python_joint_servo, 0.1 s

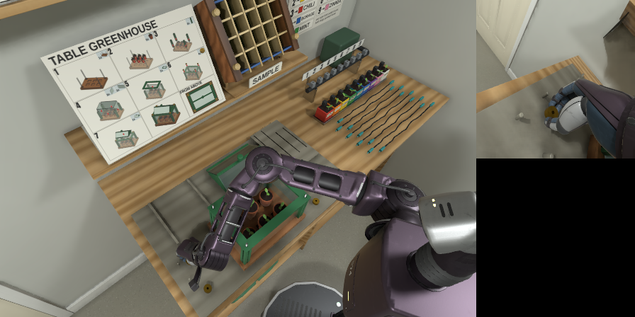R joints 91 7 -124 89 51 -67 117, 537 20 27, 0 -1 -100, 96 -26 0, 16, tips 12 24 104, 20 53 105, 5 52 105, -8 33 52, -17 33 47. Torso joints 700. Base. Camera 314 242 926, 19 -57 -80, -94 -33 2
arm.servo_j([1.590, 0.119, -2.170, 1.558, 0.897, -1.177, 2.035])
arm.gripper.move(0.016)
arm.move_thumb(0.012, 0.024, 0.104)
arm.move_index(0.020, 0.053, 0.105)
arm.move_middle(0.005, 0.052, 0.105)
arm.move_ring(-0.008, 0.033, 0.052)
arm.move_little(-0.017, 0.033, 0.047)
torso.move(0.700)
base.move(0.000, 0.000, 0.000)

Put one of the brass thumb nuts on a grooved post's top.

arm.gripper.move(0.002)
arm.move_thumb(0.014, 0.038, 0.100)
arm.move_index(0.019, 0.045, 0.102)
arm.move_middle(0.005, 0.045, 0.103)
arm.move_ring(-0.008, 0.033, 0.049)
arm.move_little(-0.017, 0.033, 0.044)
